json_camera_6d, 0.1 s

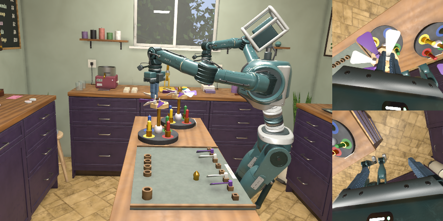R 260 -220 1865, -4 97 24, 24 -23 94, 110. L -60 -76 1397, -4 97 26, 64 -18 75, 12. Base. Camera 1368, 4 -97 -24
{"right": {"position": [0.260, -0.220, 1.865], "rotation": [-0.969, -0.099, 0.228, 0.244, -0.225, 0.943], "gripper": 0.110}, "left": {"position": [-0.060, -0.076, 1.397], "rotation": [-0.771, -0.191, 0.608, 0.636, -0.178, 0.751], "gripper": 0.012}, "base": [0.000, 0.000, 0.000]}

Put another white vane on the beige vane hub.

{"right": {"position": [0.260, -0.220, 1.865], "rotation": [-0.969, -0.099, 0.227, 0.244, -0.226, 0.943], "gripper": 0.110}, "left": {"position": [-0.061, -0.060, 1.401], "rotation": [-0.771, -0.192, 0.607, 0.636, -0.180, 0.751], "gripper": 0.000}, "base": [0.000, 0.000, 0.000]}
